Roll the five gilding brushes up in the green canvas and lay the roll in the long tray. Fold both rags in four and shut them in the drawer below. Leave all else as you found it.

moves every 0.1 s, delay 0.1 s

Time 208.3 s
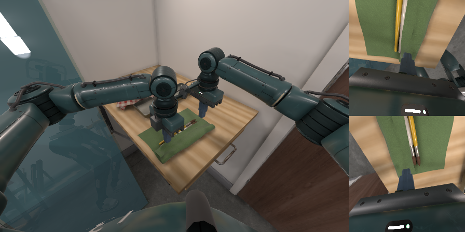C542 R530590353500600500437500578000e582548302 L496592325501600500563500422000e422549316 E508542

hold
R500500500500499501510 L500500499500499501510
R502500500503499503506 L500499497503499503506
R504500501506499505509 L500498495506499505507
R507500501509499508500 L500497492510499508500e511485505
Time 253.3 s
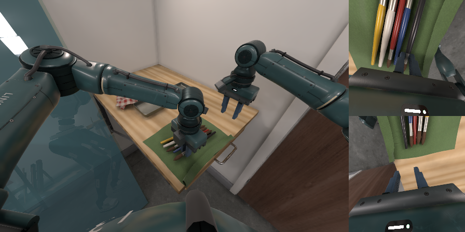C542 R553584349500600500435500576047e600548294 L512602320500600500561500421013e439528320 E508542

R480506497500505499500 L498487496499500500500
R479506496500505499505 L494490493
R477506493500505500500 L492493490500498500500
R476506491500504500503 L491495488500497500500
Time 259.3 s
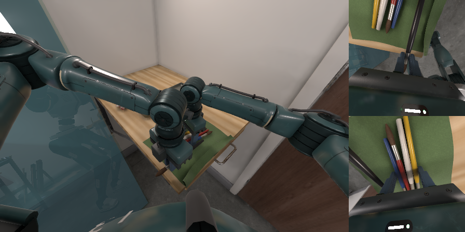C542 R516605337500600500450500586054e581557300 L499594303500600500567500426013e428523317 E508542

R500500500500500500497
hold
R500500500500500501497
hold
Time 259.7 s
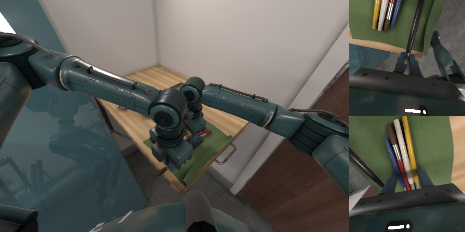C542 R516605337500600500450500586052e581557300 L499594303500600500567500426013e428523317 E508542

hold
hold
hold
hold
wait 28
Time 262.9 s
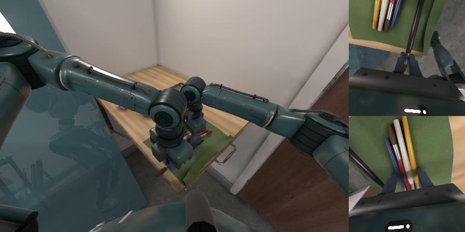C542 R516605337499600500450499586052e581557300 L499594303500600500567500426013e428523317 E508542

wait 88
R500499500
R500499500499499499500
R499498501499498499500
R499498501500497499500
R499499501500495500500
R499500500500493500500
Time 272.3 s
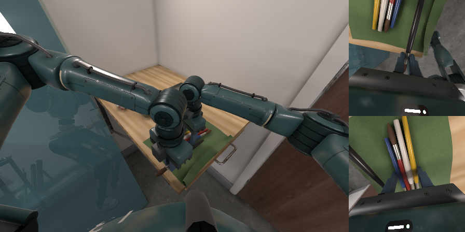C542 R516604337501600500447501585052e580556301 L499594303500600500567500426013e428523317 E508542

R499500501500493500500
R499499501500493500500
R499499501500494500500
R499500501500494500500
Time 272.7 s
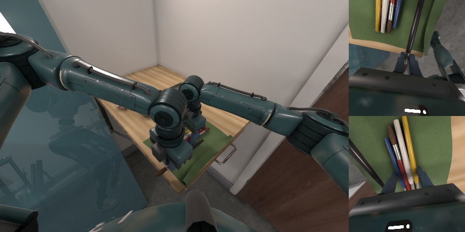C542 R515604337500600499438501579052e580556301 L499594303500600500567500426013e428523317 E508542

R499501501500494500500
R499501501500495500500
R499501500
hold
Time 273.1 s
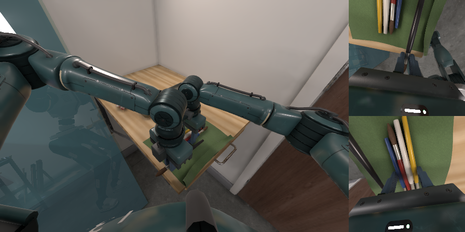C542 R515604338501600499433501574052e579556301 L499594303500600500567500426013e428523317 E508542

R500501500
hold
hold
hold
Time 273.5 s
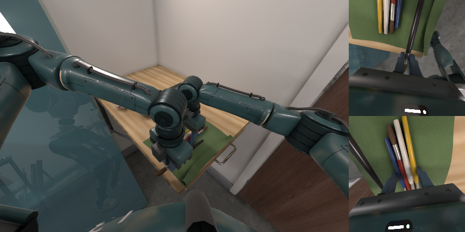C542 R515605338500600499433501574052e579556301 L499594303500600500567500426013e428523317 E508542

R500500500500500500508
hold
hold
hold
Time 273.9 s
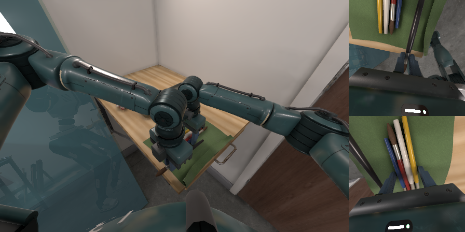C542 R515605338500600499433501574060e579556301 L499594303500600500567500426013e428523317 E508542

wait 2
R500495500
R500489500500500500497
R502485502
R506485505501500501500
R511490511501500501493
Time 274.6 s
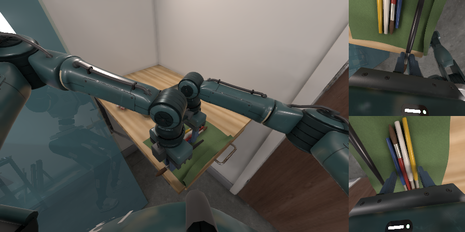C542 R515601338500600500433501574057e579554301 L499594303500600500567500426013e428523317 E508542

R516496515500500500485
R518499517
R518499517500500500493
R518499518e505492500
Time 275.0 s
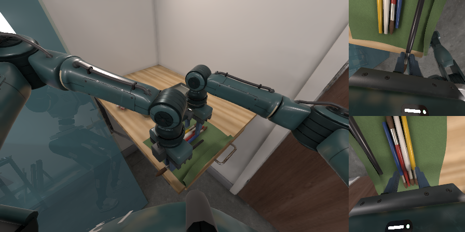C542 R522598344500600500433500574038e583552301 L499594303500600500567500426013e428523317 E508542

R518499518500500500492e504493500
R518499517
R517500516500500500497
R514499514 L500499500
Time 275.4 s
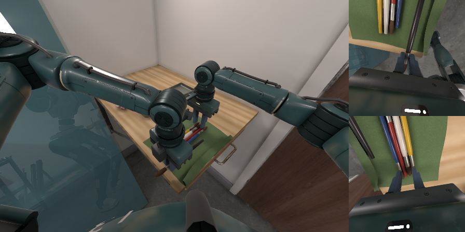C542 R529598351500600500432500574024e584550301 L499594303500600500567500426013e428523317 E508542

R510499510
R505499506
hold
hold
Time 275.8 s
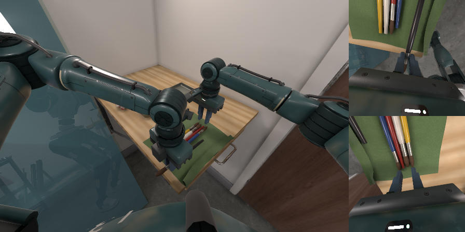C542 R533597355500600500432500574024e584549301 L499594303500600500567500426013e428523317 E508542

hold
R499501501500497500500
R498502502500492500500
R497503504500487500500
R497503505500484500500
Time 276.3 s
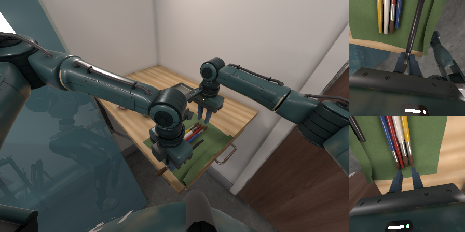C542 R532598356500600500427500568024e583549301 L499594303500600500567500426013e428523317 E508542

R497503506500483500500
R496503506500482500500
R496503506500482500500
R497503506500482500500
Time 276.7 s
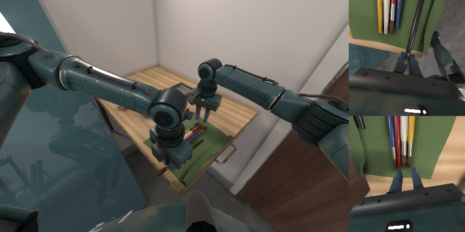C542 R531599358500600500412500548024e580549302 L499594303500600500567500426013e428523317 E508542

R497504506500482500500
R497504505500483500500
R497507503500489500500
R498510502501494500500
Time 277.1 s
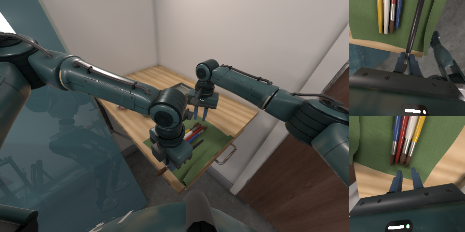C542 R529601361500600500403500525024e577550303 L499594303500600500567500426013e428523317 E508542

R499510501
R500507500
R500504499
hold
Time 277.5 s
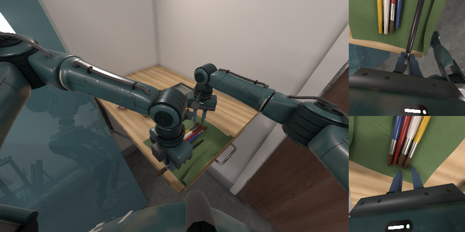C542 R529604361500600501402500522024e577551303 L499594303500600500567500426013e428523317 E508542

R500500500
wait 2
R499500500
R498500499
R497500498499500500500
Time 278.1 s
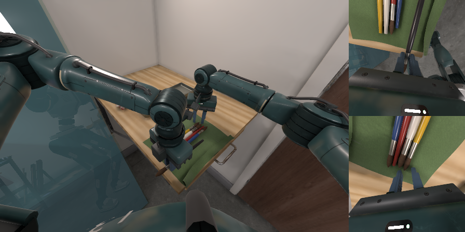C542 R529605361500600501402500522024e577551303 L499594303500600500567500426013e428523317 E508542

R496499497
R496499497500501500500
R496499499500503500500
R497500501500506500500
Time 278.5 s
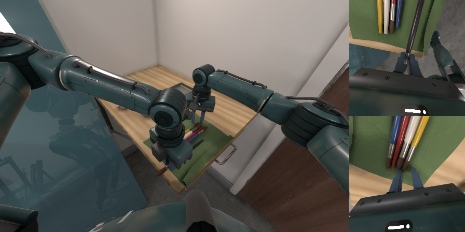C542 R527604360500600500403500524024e576551303 L499594303500600500567500426013e428523317 E508542

R497500503500508500500
R497500503500509500500
R497500503500509500500
R497500503500508500500
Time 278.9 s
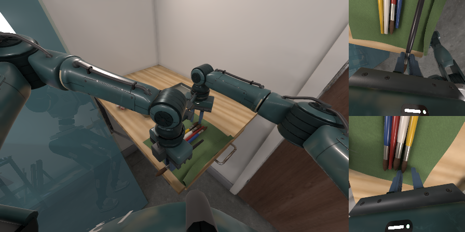C542 R526604361500600500407500536024e574551303 L499594303500600500567500426013e428523317 E508542

R497501504500508500500e495496501
R497501504500508500500
R497500503500509500500
R497499503500509500500
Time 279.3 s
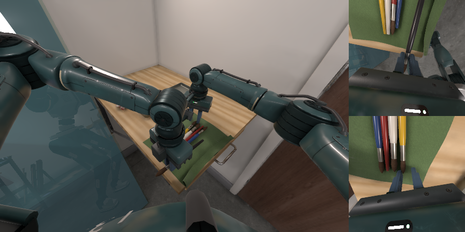C542 R525605362500600500411500545024e572550304 L499594303500600500567500426013e428523317 E508542

R497500503500509500500
R497500503500508500500
R497500503500508500500
R497500503500507500500
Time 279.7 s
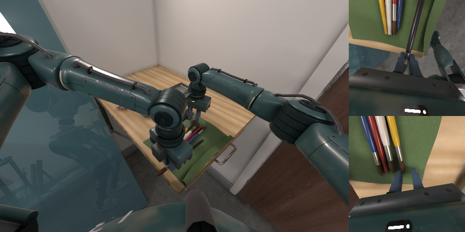C542 R523605364500600499418500557024e569550304 L499594303500600500567500426013e428523317 E508542

R498500502500505500500
hold
hold
R500499497501500500500
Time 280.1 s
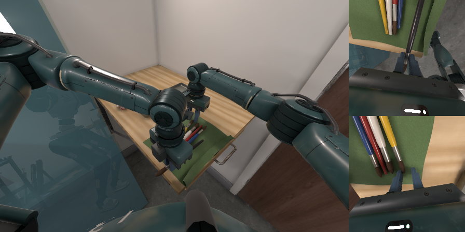C542 R523605364500600499421500561024e568550304 L499594303500600500567500426013e428523317 E508542

R500499494
R498500492
R494500490
R491500489
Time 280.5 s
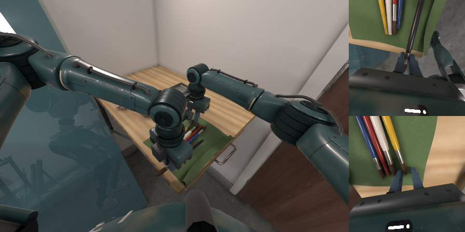C542 R522604361500600500421500561024e571551304 L499594303500600500567500426013e428523317 E508542

R491500489
R492501489
R492500489
R492500489
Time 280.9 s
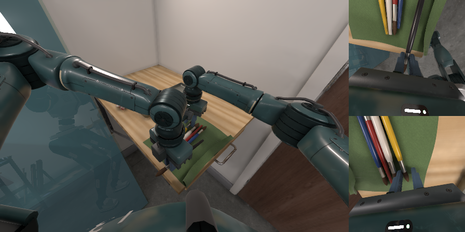C542 R518604356500600500421499561024e571552303 L499594303500600500567500426013e428523317 E508542

R492500489
R493500491
R495500494
R497500497500499500500
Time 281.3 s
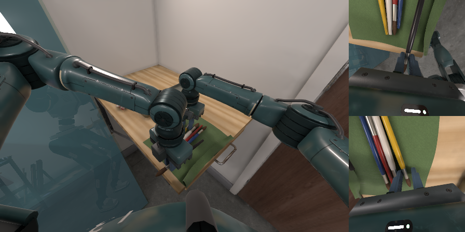C542 R515604353500600500421500561024e572553303 L499594303500600500567500426013e428523317 E508542

hold
hold
R500500500
R500500500500500500496
R500500499
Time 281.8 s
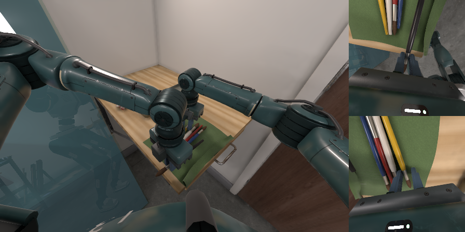C542 R515604352500600500420500560023e572553303 L499594303500600500567500426013e428523317 E508542

R501500499500500500497
R502500498
R502501498
hold
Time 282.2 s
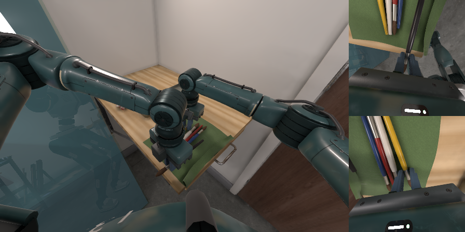C542 R515604352500600500420500560017e573553303 L499594303500600500567500426013e428523317 E508542

R500500500
hold
hold
R500500500500500500496
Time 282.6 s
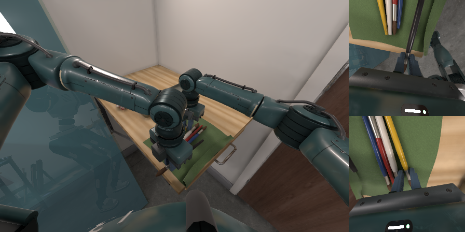C542 R516605351500600500420500560017e573553303 L499594303500600500567500426013e428523317 E508542

hold
R500500500500500500496
hold
R500500500500500500496
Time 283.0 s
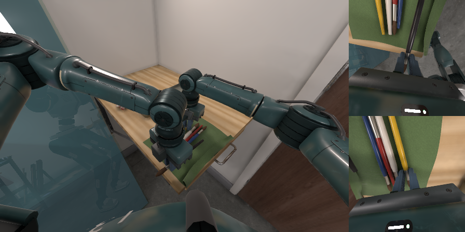C542 R516605351500600500420500560012e573553303 L499594303500600500567500426013e428523317 E508542

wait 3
R500497500
R500494500
R501491500499500499500
R501489499499501499500
R502488500500505500500
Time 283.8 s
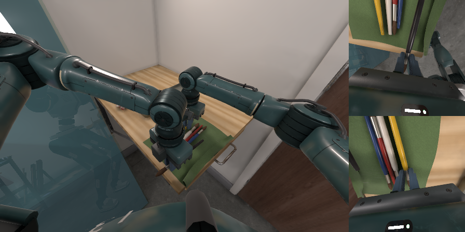C542 R516602351501600500420501560012e572552303 L499594303500600500567500426013e428523317 E508542

R502489500500508500500
R503491500500509500500
R502493500500508500500
R501496500
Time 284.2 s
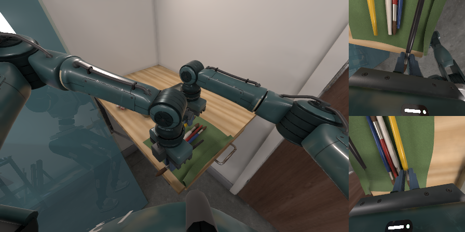C542 R517598351500600500427500569012e574550303 L499594303500600500567500426013e428523317 E508542

hold
hold
R500501501
R500503502500501500500
R500506503
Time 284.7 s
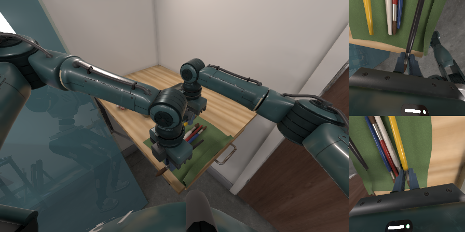C542 R517597352500600500429500570012e573550304 L499594303500600500567500426013e428523317 E508542

R501507503500502500500
R501507503500502500500e501500499
R501507503500502500500
R500507502
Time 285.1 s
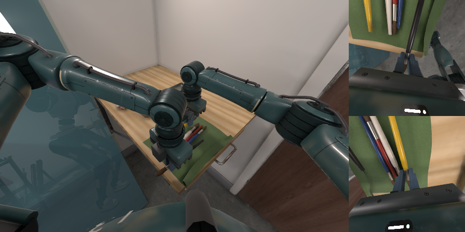C542 R517600353500600500431500572012e573551304 L499594303500600500567500426013e428523317 E508542

R499508500
R500508499
R501508499
R503505498
